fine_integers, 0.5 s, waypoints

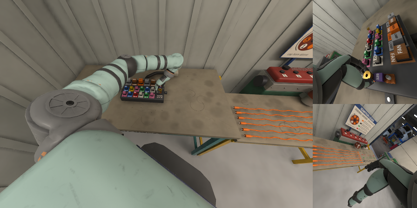R 357 -472 398, 0 0 -100, 91 -42 0, 81, tips 13 -10 103, 18 89 104, 3 90 105. L 466 302 69, 0 0 -100, 94 -33 0, 19, tips 13 -24 104, 18 -55 105, 3 -54 105. Base. Camera 67 41 598, 45 33 -83, 57 -82 -2
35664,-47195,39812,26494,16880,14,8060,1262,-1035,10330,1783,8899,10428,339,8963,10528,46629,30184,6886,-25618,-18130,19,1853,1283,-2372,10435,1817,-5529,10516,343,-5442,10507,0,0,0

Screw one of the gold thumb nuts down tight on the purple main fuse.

35588,-47239,39808,26493,16882,24,8060,1258,-1031,10331,1784,8896,10429,337,8960,10529,46586,30188,7209,-20270,-24036,10,2458,1288,-2036,10453,1837,-5870,10523,327,-5772,10503,-7,4,1
